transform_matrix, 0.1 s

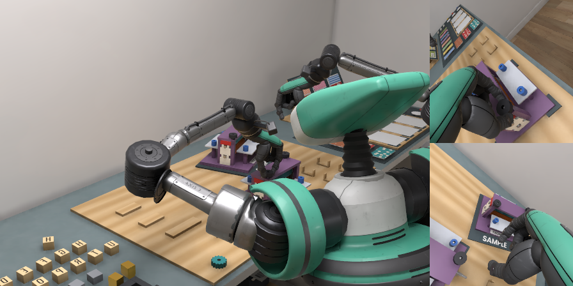R 581 -161 1050, 0 0 -100, 91 42 0, 20, tips 15 22 124, 15 71 125, 7 43 74, -10 40 66, -21 40 59. L 460 -14 951, 0 0 -100, -19 98 1, 10, tips 16 -29 124, 15 -65 125, 6 -44 67, -10 -40 60, -21 -40 54. Base. Camera -663 769 1566, 82 -45 -37, -47 -88 2
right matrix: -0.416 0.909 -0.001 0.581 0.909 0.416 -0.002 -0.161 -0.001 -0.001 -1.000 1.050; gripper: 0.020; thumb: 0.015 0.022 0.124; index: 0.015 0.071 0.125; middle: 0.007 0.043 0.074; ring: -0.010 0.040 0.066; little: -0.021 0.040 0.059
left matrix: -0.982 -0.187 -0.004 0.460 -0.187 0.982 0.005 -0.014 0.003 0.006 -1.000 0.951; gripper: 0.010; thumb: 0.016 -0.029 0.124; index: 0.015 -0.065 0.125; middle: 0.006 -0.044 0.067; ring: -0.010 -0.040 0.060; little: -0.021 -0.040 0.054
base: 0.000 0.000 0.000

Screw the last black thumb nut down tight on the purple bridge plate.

right thumb: 0.016 0.022 0.124; index: 0.015 0.070 0.125
left matrix: -0.948 0.319 0.002 0.460 0.319 0.948 0.003 -0.015 0.000 0.004 -1.000 0.951; gripper: 0.000; thumb: 0.016 -0.045 0.119; index: 0.018 -0.048 0.120; middle: 0.006 -0.044 0.064; ring: -0.010 -0.040 0.058; little: -0.021 -0.040 0.052
